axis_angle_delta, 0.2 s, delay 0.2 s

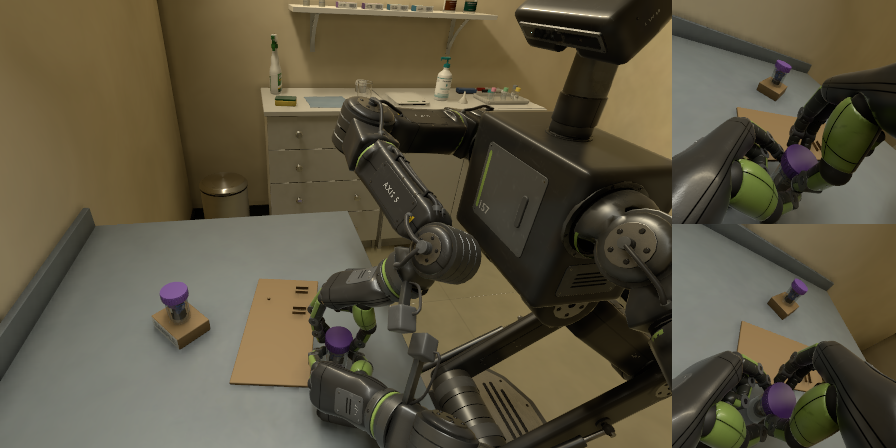R 405 130 824, 7 -4 -100, 83 -56 8, 33, tips 15 22 124, 24 69 125, 6 71 126, -10 43 55, -22 42 51. L 405 135 793, -17 -87 -46, -98 20 -1, 16, tips 15 -25 124, 16 -69 125, 7 -45 63, -10 -43 56, -22 -42 51. Base. Camera 500 518 1272, -18 -83 -53, -98 18 5

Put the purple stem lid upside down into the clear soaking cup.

right position: 0.1 0.0 0.0; rotation: -0.15 -0.05 0.99 3.4; gripper: 4.1; thumb: 0.0 -0.5 0.0; index: 0.0 0.5 0.0; middle: 0.0 0.4 0.0; ring: 0.0 -0.1 0.0; little: 0.1 0.0 0.0
left position: -0.1 0.0 -0.2; rotation: 0.35 0.93 -0.06 0.3; gripper: 0.2; thumb: 0.3 -2.3 -0.6; index: 0.3 2.4 -0.8; middle: 0.0 0.0 0.0; ring: 0.0 0.0 0.0; little: 0.1 0.0 0.0
base: 0.0 0.0 0.0
